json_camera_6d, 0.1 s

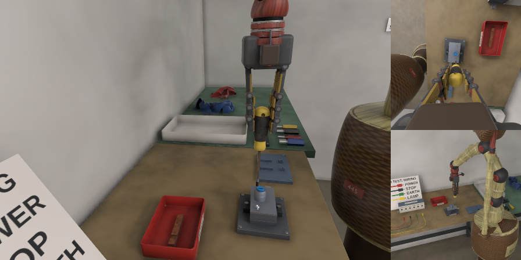R 147 -19 541, 4 93 37, -100 1 9, 31. Camera 412, -4 -93 -36
{"arm": {"position": [0.147, -0.019, 0.541], "rotation": [-0.082, 0.369, -0.926, -0.996, 0.008, 0.091], "gripper": 0.031}}

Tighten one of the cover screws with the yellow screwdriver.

{"arm": {"position": [0.147, -0.020, 0.542], "rotation": [0.367, 0.327, -0.871, -0.929, 0.169, -0.328], "gripper": 0.001}}
